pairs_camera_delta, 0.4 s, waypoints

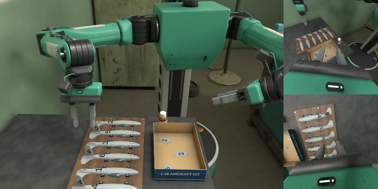R -172 84 721, -1 93 36, -100 -1 0, 39. L 229 13 707, -76 22 61, 58 -21 79, 39. Camera 589, 0 -86 -51

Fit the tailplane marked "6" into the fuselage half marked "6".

R: position x=+0 y=-30 z=-18 rotation rx=+0.1 ry=+0.0 rz=+0.1 | L: position x=+0 y=+0 z=+0
